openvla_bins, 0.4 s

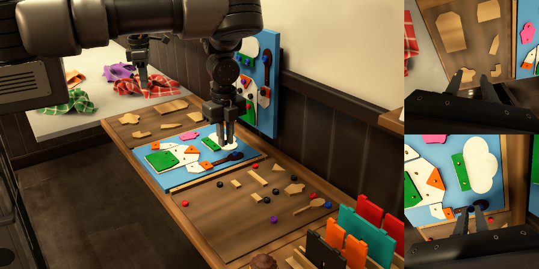R 65 16 1081, 6 88 48, 88 -28 39, 16. L -191 -174 1301, 6 87 48, 6 48 -88, 41. Base. Camera 607, -6 -88 -48

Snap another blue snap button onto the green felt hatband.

111 126 158 128 128 128 0 128 128 128 128 128 128 94 128 128 128
